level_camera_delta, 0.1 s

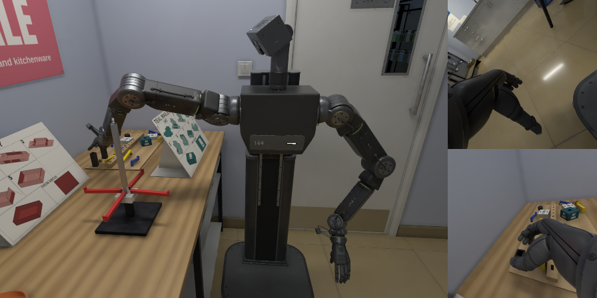R -615 469 1147, -78 62 7, 9 0 100, 36, tips 13 15 104, 19 63 105, 5 64 105, -8 34 55, -18 33 50. L 449 918 831, 0 100 0, 9 0 100, 81, tips 13 10 103, 18 -89 104, 3 -90 105, -11 -90 102, -24 -88 86. Base. Camera 1386, -1 39 92, 100 2 0

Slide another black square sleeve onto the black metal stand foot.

R497505504500500500501t500500500m500500500r500500500l500500500 L500500500t500500500 B500500500
